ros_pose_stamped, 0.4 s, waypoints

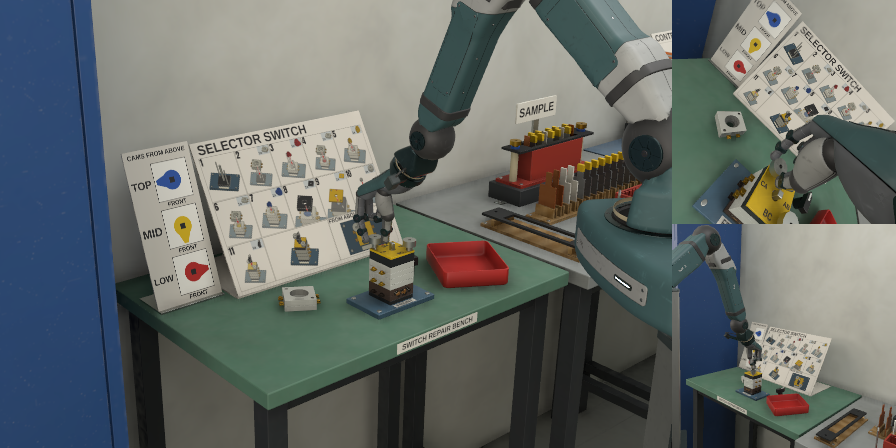R 359 -436 128, 0 0 -100, 54 -84 0, 2, tips 3 34 124, 27 58 125, 7 44 70. Base. Camera 698 1120 757, -16 -92 -36, -99 17 0
pose: {position: {x: 0.3588, y: -0.4361, z: 0.1285}, orientation: {x: 0.960, y: 0.281, z: 0.001, w: 0.001}}
gripper: {position: 0.0018}
thumb: {thumb_x: 0.0030, thumb_y: 0.0339, thumb_z: 0.1242}
index: {index_x: 0.0269, index_y: 0.0580, index_z: 0.1253}
middle: {middle_x: 0.0068, middle_y: 0.0435, middle_z: 0.0702}
base: {forward: 0.0000, left: 0.0000, turn_left: 0.000}

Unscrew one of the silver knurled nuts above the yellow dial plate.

pose: {position: {x: 0.3587, y: -0.4371, z: 0.1280}, orientation: {x: 0.960, y: 0.281, z: 0.002, w: 0.001}}
gripper: {position: 0.0084}
thumb: {thumb_x: 0.0025, thumb_y: 0.0291, thumb_z: 0.1243}
index: {index_x: 0.0274, index_y: 0.0643, index_z: 0.1255}
middle: {middle_x: 0.0067, middle_y: 0.0436, middle_z: 0.0695}
base: {forward: -0.0001, left: 0.0000, turn_left: -0.001}
